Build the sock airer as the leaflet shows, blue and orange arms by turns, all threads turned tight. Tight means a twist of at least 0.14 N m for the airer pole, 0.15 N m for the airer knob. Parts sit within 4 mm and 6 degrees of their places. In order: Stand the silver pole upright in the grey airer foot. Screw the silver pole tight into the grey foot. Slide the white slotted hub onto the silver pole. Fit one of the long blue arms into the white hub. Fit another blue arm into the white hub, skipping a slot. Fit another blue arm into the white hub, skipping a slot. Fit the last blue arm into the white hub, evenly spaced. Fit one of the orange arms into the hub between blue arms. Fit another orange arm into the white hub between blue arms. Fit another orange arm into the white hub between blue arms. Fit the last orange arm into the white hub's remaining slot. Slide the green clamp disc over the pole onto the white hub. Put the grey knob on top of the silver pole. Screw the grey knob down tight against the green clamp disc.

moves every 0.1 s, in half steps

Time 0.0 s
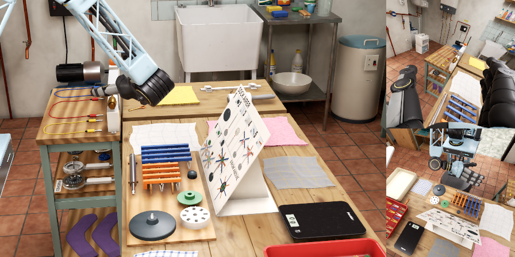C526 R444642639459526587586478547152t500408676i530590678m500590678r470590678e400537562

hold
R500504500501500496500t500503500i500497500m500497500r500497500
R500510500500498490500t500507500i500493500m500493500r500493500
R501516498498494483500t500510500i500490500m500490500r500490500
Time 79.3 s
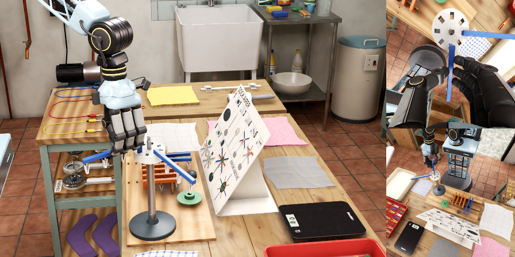C526 R452654552503600494562493422005t500485675i530515678m500514678r470514678e356533600

R500512500
R500510500
R500506500
R500504500
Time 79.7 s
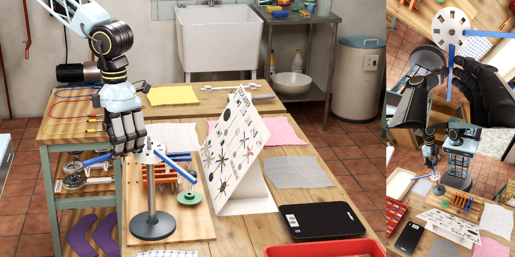C526 R452656552503600494562493422005t500485675i530515678m500514678r470514678e357533600

hold
hold
hold
R498506499
R497514500
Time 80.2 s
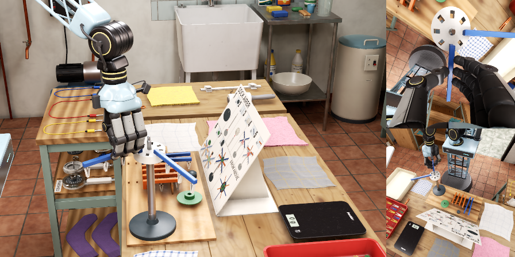C526 R452657552503600494562493422005t500485675i530515678m500514678r470514678e357533600

R499516502
R500514500
R500510500
R500504500
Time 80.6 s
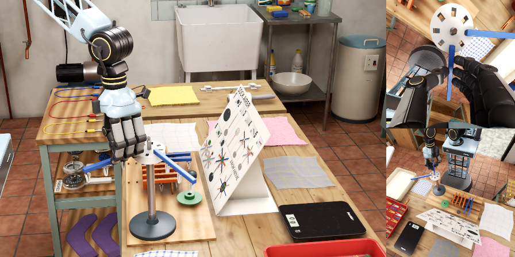C526 R451660552503600494562493422005t500485675i530515678m500514678r470514678e359533600

hold
R500500500499500502500
hold
R500502500t500515494i500491497m500488495r500490496
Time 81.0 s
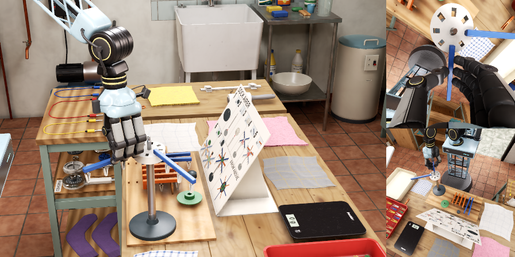C526 R451660552503600493562493422005t500485675i530515678m500514678r470514678e359534600

Rt500505498i500497499m500496499r500497499
Rt500499500i500501500m500501500r500501500
hold
Ri500501500m500501500r500501500
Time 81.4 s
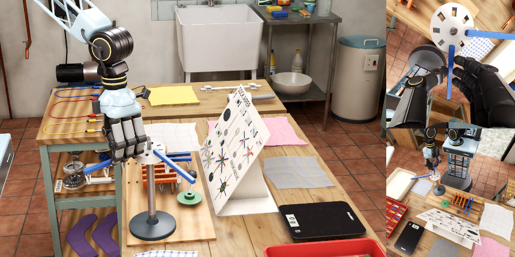C526 R451660552502600493562493422009t500483676i530516678m500516679r470515678e359534600

Rt500500499i500501500m500501500r500501500
R500498500t500498500i500503500m500503500r500503500
R500492500t500496500i500505500m500505500r500504500
R500482500t500496500i500503500
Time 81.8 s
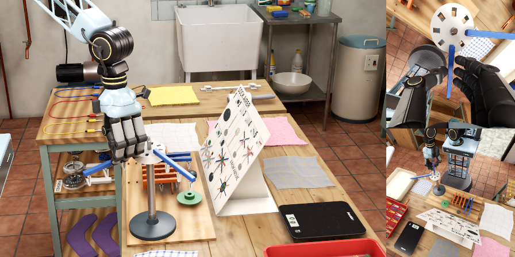C526 R451659552502600493562493422013t500481676i530518678m500518679r470518678e359534600

R501464506m500502500
R502448517500496500500
R507438549500478503500t500499500
R514438582500458503500
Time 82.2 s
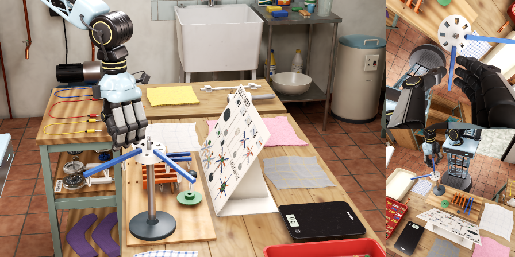C526 R452649557503600494567494426018t500479676i530520678m500520679r470520678e352533600

R518456606501442506500
R517478618501434506500
R521512619502426507500
R518538616503422505500m500500499
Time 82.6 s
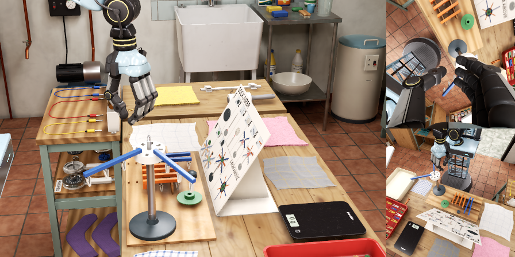C526 R456643578502600494591496458019t500478676i530520678m500520679r470520678e349530595

R519556609505418504500e541502494
R516566602505416504500e546512516
R516574599505414504500e552518528
R517580598506412502500e554522535
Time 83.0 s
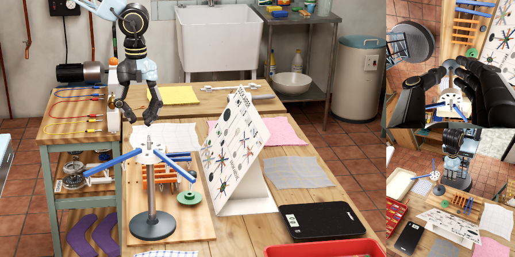C526 R460657603500600497597500526018t500478676i530520678m500520678r470520678e359533598

R516582596506410502500e554526538
R516584596506410502500e557530537
R516584596506412499500e557534537
R514584595506416499500e556536539
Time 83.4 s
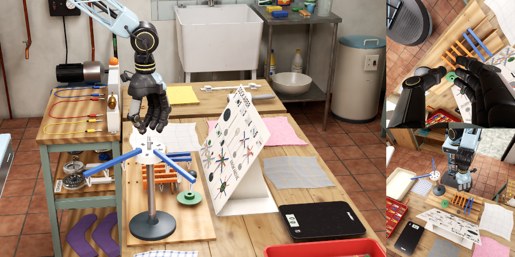C526 R464674624500600500560500580019t500478676i530520678m500520678r470520678e371540607

R514584595506420499500e557540540
R517584595508424499500e559544539
R517582592507434498500
R514576585507444498500
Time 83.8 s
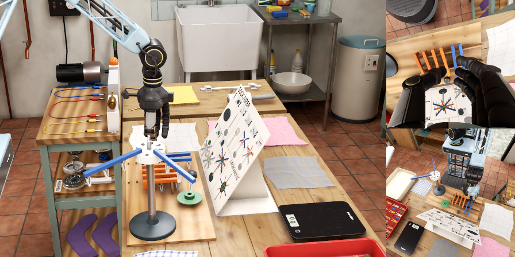C526 R467691644499600503509498600019t500478676i530520678m500520678r470520679e383550617

R509558566504460498500
R508538542504476498500
R502518520503488500500
hold
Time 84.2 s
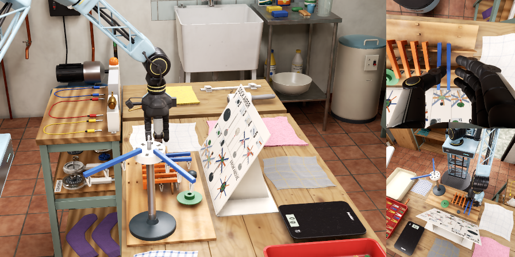C526 R469700655499600504488496599019t500478676i530520678m500520678r470520678e389556621

hold
hold
R501508498
R503518500501498498500
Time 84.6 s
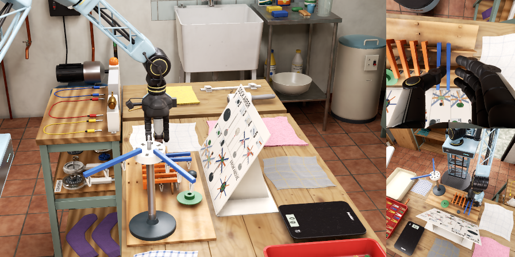C526 R469701655499600504488496599019t500478676i530520678m500520678r470520678e389556621

R504530501501496498500
R504538501503496500500e517518511
R503538500
R499532502
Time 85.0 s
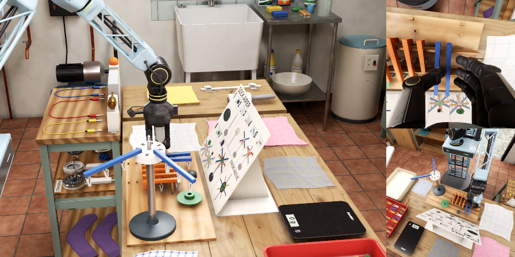C526 R470708655499600505485494599019t500478676i530520678m500520678r470520678e393559623

R498520506
R499514507
R499512507
R499510504
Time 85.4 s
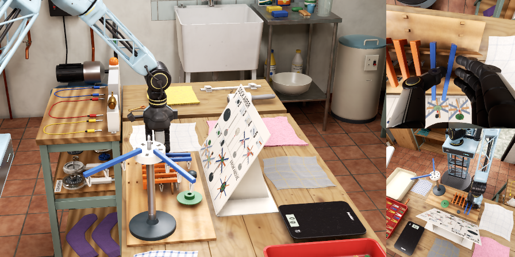C526 R470712657499600506485494599019t500478676i530520678m500520678r470520678e394562625

R499508502
R500508500
hold
Rr500503501
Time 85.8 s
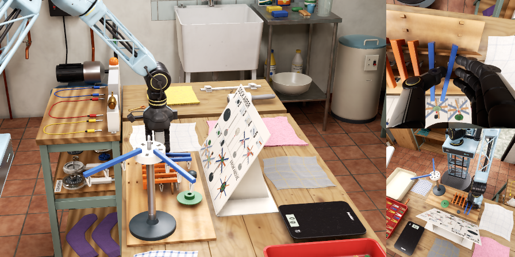C526 R470712657499600506485494599019t500478676i530519677m500520678r470518677e394562625

Ri500502501
Rr500504501
Rt500502500i500500501m500499500r500501501
R500504500t500505500i500497501m500496500r500497501
hold
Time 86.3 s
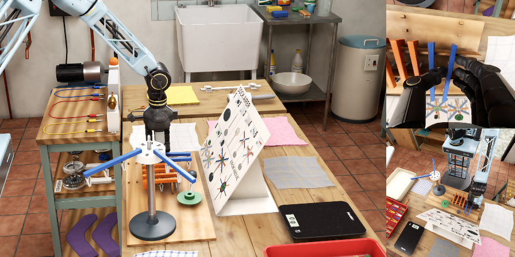C526 R470712657499600506485494599015t500481676i530518678m500519678r470517678e394562625

Rt500505500i500496501m500496501r500497501
R500504497t500505500i500495500m500496500r500496500
Rt500501500i500495500m500495500r500495500
Ri500499500m500498500r500499500
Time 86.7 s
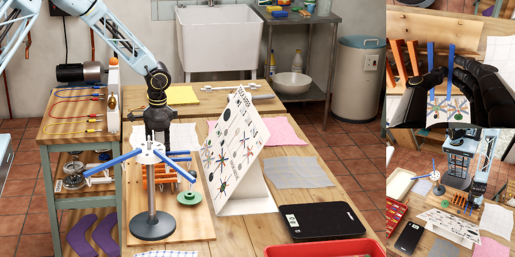C526 R469712658499600506485494599009t500483676i530516679m500515679r470515678e394562625

Rt500509496i500495498m500496498r500496498
Rt500519491i500491496m500492496r500492496
Rt500525488i500487495m500488495r500488495
hold
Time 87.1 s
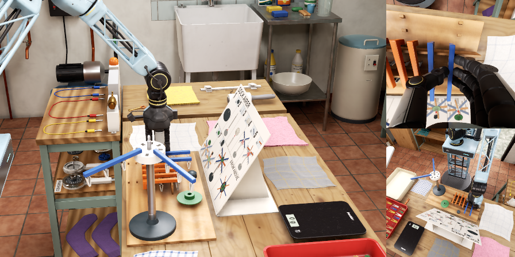C526 R469712658499600506485494599006t500485675i530515678m500515678r470515678e394562625

Rt500522489
R501502496
R501492496m500488495
R501478496
R501448493500498500500
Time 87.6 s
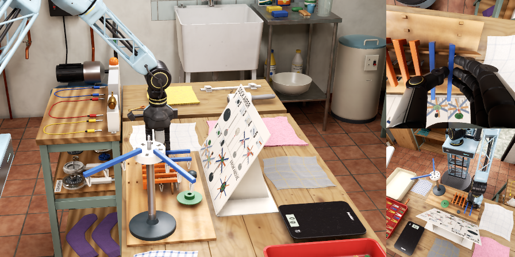C526 R470710657499600506486494599006t500485675i530515678m500515678r470515678e394561624

R502422484e469460471
R509408453501492498500e472448452
R514408424503486500500e483442431
R520410404503484502500e492442420
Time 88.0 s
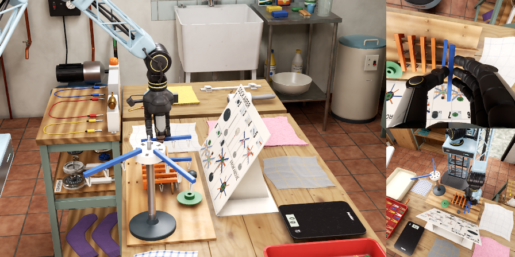C526 R471693648499600507480493598006t500485675i530515678m500515678r470515678e388550613

R522412401503482502500e493448418
R520414401503478502500e490454419
R520414401503478502500e488458422
R521414399504478501500e488462424
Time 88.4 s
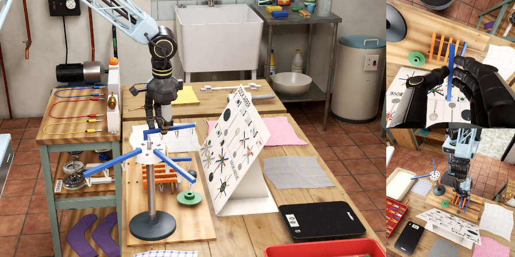C526 R475674627497599510465490593006t500485675i530515678m500515678r470515678e386539596

R520416401504476501500e486466428
R519420398504476501500e486472433
R522422395504478501500
R523430391502480501500
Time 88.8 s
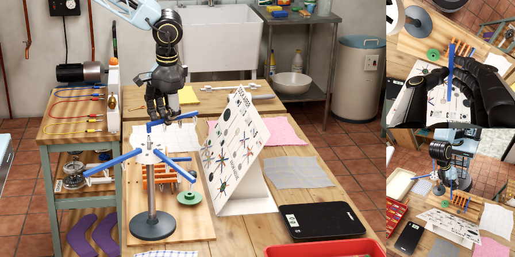C526 R479656605495599513450486585006t500485675i530515678m500515678r470515678e383533580

R522440388502480501500
R522466388503482500500
R522492395503488500500e519502476
R515510430502494501500
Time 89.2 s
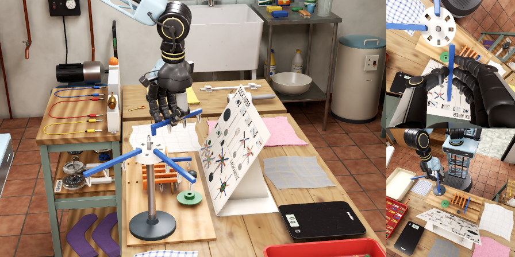C526 R483648581494599515440484578006t500485675i530515678m500515678r470515678e384531571

R506518469
R501514493
hold
R500500500
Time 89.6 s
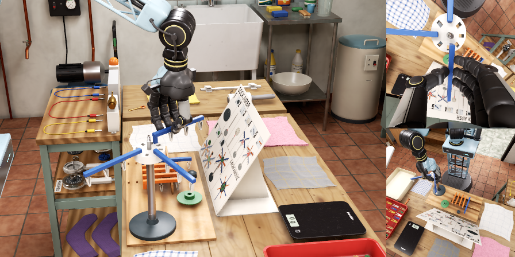C526 R484651577493599515439484578006t500485675i530515678m500515678r470515678e386532571

hold
hold
R503500500
R506502502
R509504502501500498500
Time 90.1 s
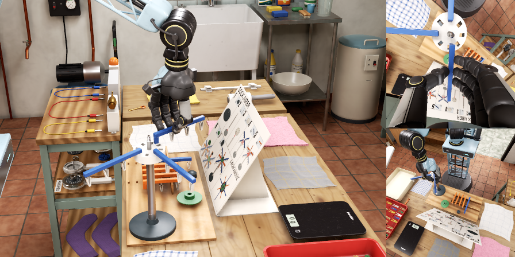C526 R485651577493599515439484578006t500485675i530515678m500515678r470515678e386532572

R510506503
R507508501
R504512501
R500512500
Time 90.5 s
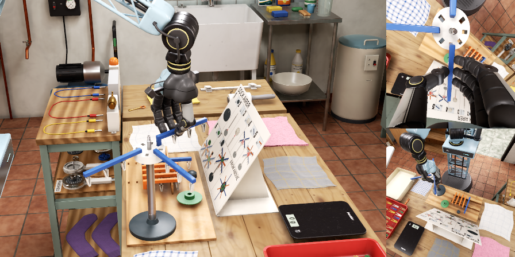C526 R486653578494599516439484578006t500485675i530515678m500515678r470515678e388533572

R498510499
R500508500
hold
R500502500
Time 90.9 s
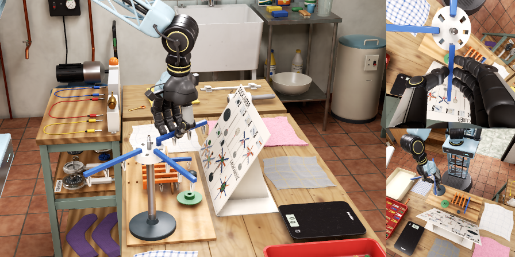C526 R486655578494599516439484578006t500485675i530515678m500515678r470515678e389533572

hold
hold
R500508500
R500514500
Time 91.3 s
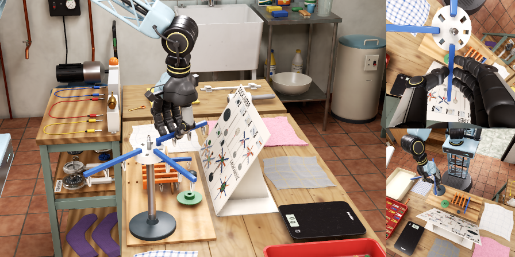C526 R486656578494599516439484578006t500485675i530515678m500515678r470515678e389533573

R500518500
R500516500
R500510500
hold
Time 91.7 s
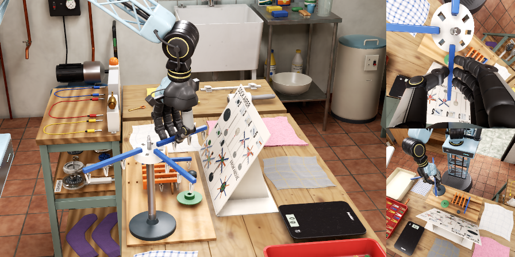C526 R486658578494599515439484578006t500485675i530515678m500515678r470515678e391534573

Rt500521490r500487495
hold
Rt500516493i500490496m500491496r500490496
Rt500505498i500497499m500497499r500497499
Rt500499500i500501500m500501500r500501500
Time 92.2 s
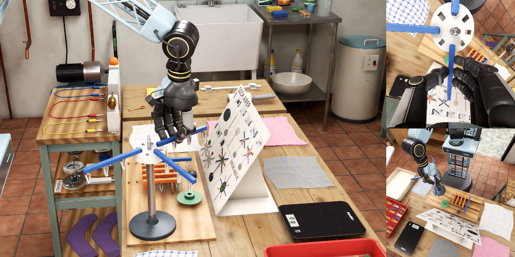C526 R486658578493599515439484578007t500485675i530515678m500515678r470515678e391534573

hold
Ri500501500m500501500r500501500
Rt500499500i500501500m500501500r500501500
Rt500497500i500503500m500503500r500503500
R500492500t500496500i500504500m500503500r500504500
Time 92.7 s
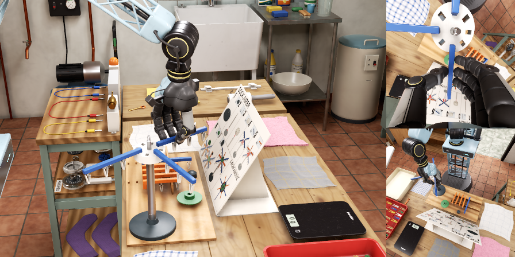C526 R486659578494599516439484578011t500482676i530517678m500517678r470517678e391534573

R499482502i500503500r500502500
R495464509i500501500r500501500
R493454525498502499500t500498500
R486472563497508500500e472492516
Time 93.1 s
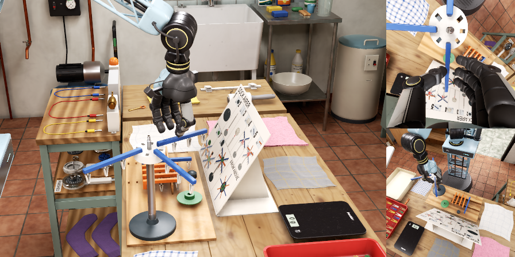C526 R486652580494599515439484578017t500479676i530520678m500520678r470520678e387532572

R476504601497516500500e478500534
R472542616494522501500e490508545
R473564609494524501500t500499500e499514553
R475576600494526501500
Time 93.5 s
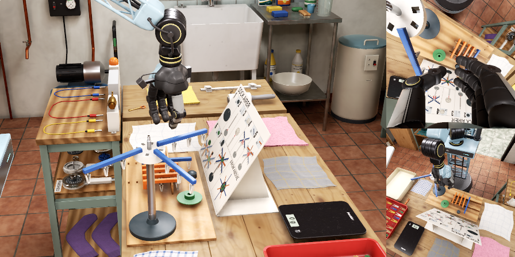C526 R481659602496599512452487587018t500478676i530520678m500520678r470520678e384533581

R478582599494528501500
R476584598496530499500
R477588594496530499500e511534577
R475588593496528499500e508540583
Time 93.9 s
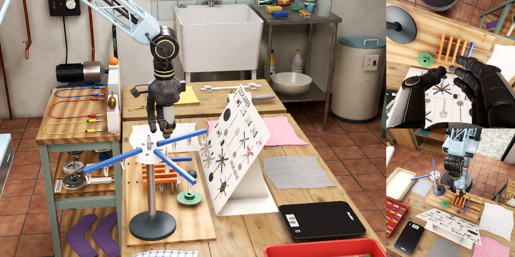C526 R476677623498600509472491596019t500478676i530520678m500520678r470520678e387540596

R477588594496526499500e508546583
R478586589497522498500e508548577
R480578581497520498500e507546572
R485560562498514499500e503536554
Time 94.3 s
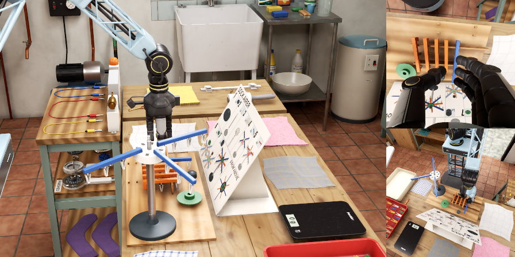C526 R472695642500600505489495599019t500478676i530520678m500520678r470520678e389550614

R491538541501508498500e502524532
R495516516
hold
hold
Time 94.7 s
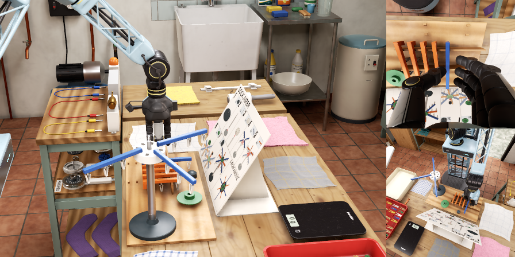C526 R470700648500600505492495600019t500478676i530520678m500520678r470520678e389553618

hold
hold
hold
R501508498
R501518498499498502500
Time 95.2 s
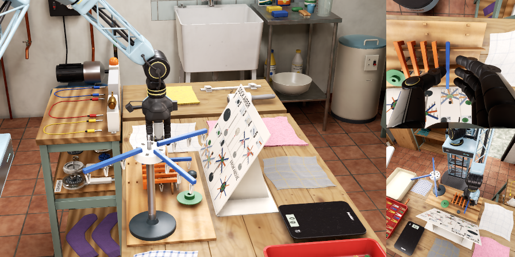C526 R470700647501600505492495600019t500478676i530520678m500520678r470520678e389554618

R501532498499496502500
R501540498499494502500
R500540497
R500534500
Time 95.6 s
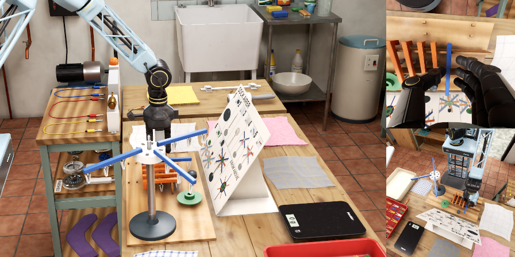C526 R471708647499600504489496599019t500478676i530520678m500520678r470520678e394558620

R498522503
R498516506
R498512506
R499510504e501508508
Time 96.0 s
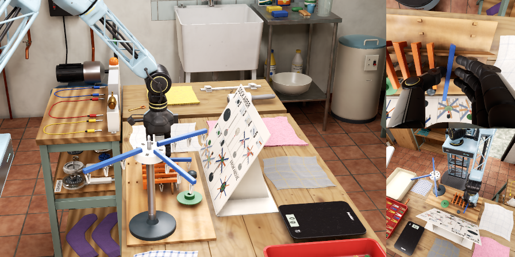C526 R470712648499600504489496599019t500478676i530520678m500520678r470519678e395560622

R500508503r500501500e499506507
Rr500502501e502506504
R500508500i500502501r500503501
R500508500500500500500
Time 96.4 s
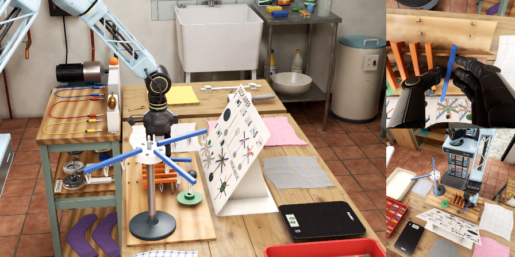C526 R470712649499600505489495599019t500478676i530518677m500520678r470518677e395560622

Rr500504502
Ri500503502r500505502
Rt500501500i500501501m500498500r500503502
R500506500t500505500i500497501m500495500r500498501
R500504500
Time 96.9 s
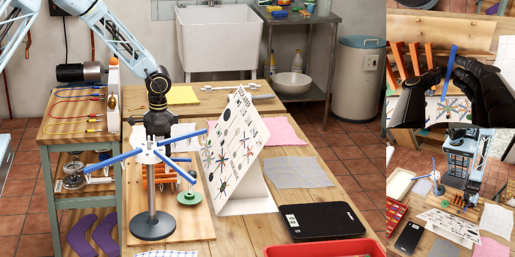C526 R470712649499600505489495599016t500478676i530518677m500518678r470517677e395560622

Ri500497501m500495500r500497501
Rt500505500i500496500m500495500r500497501
Rt500500501i500495500m500494500r500496501
Ri500495500m500500499r500496500
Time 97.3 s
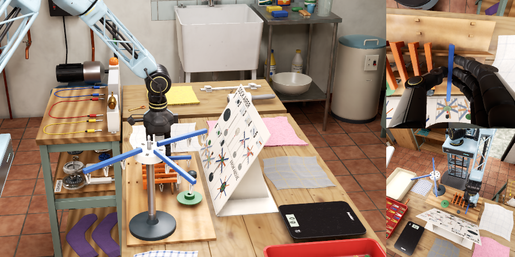C526 R470712649499600505489495599009t500482676i530515678m500514679r470515678e395560622

Rt500500499i500501500r500495500
Rt500500499i500501500m500501499r500494500
Rt500507497i500497499m500496499r500498499
Rt500516494i500491497m500491497r500493497
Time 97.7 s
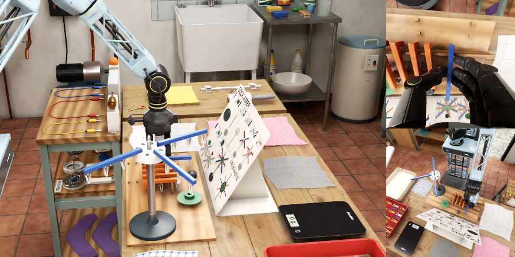C526 R470712649500600506489494599010t500481676i530515678m500514678r470513679e395560622

Rt500523490i500486495m500487496r500489495
R501504496t500524489i500486495m500486495r500488495
R501494496r500488495
R500480497
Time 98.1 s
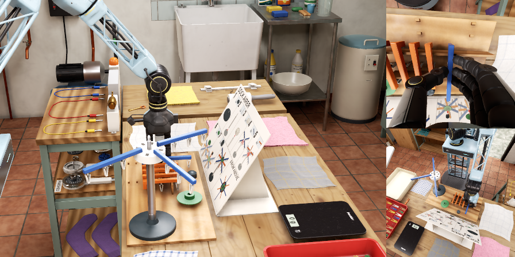C526 R470712649499600505489495599006t500484676i530513678m500513678r470513678e395560622

R498448496500502500500
R499422489499512502500e461464482
R496416469498542503500e453464486
R492426453497574508500e452468490
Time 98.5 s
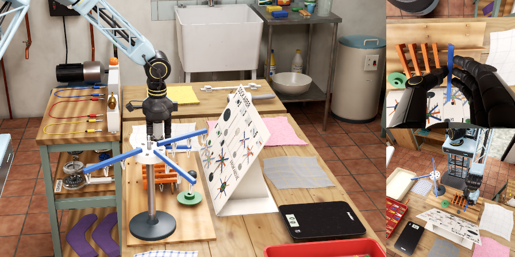C526 R470698646499600505503495600006t500484676i530513678m500513678r470513678e388553618

R492436445497590508500e454474494
R492442448495594506500e457482499
R493448451492594507500e461488505
R493450454492592507500e465492508
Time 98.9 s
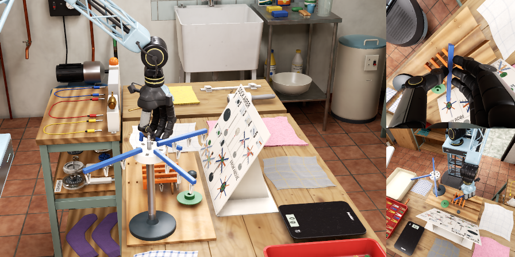C526 R468685634497600503566500575006t500484676i530513678m500513678r470513678e378548617

R493452457492592507500e466496511
R494454459493592505500e468500515
R494456459493592505500e469504516
R494458459491592505500e472506519
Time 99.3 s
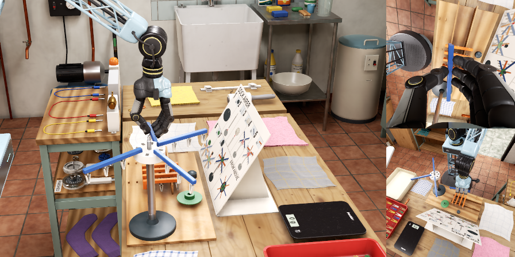C526 R466675625494600502599505516006t500484676i530513678m500513678r470513678e371547619

R494458459491592505500e474510523
R494458462489592504500e475512526
R494460462489592504500t500522490m500486494e476516530
R494460459490592503500e480520532
